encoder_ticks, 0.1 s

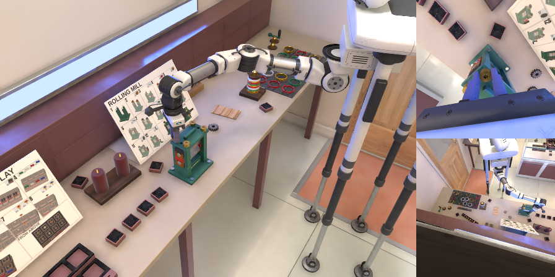R joints -4 101 -95 56 -78 92 22, 800 357 201, 0 0 -100, 61 -79 0, 24. Torso joints 632. Base. Camera 440 1343 1110, 17 -73 -66, -97 -23 0
1998,3201,972,2681,1162,3100,2303,24,632,0,0,2048

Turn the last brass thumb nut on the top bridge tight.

1997,3209,956,2679,1181,3094,2652,20,632,0,0,2048
